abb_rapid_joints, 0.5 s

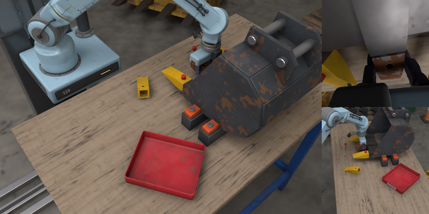R joints -36 45 6 83 -22 62 28, 514 380 57, 0 0 -100, 0 -100 0, 40. Torso joints 494. Camera 1068 -290 803, -51 42 -75, 63 77 0
MoveAbsJ [-36.1,44.9,6.4,82.8,-22.4,61.9,27.5], vmax, fine, tool0;
g_MoveTo 39.9;
Set_torso [493.9];

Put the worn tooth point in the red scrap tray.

MoveAbsJ [-39.6,37.5,6.1,95.9,-20.1,54.5,34.9], vmax, fine, tool0;
g_MoveTo 30.5;
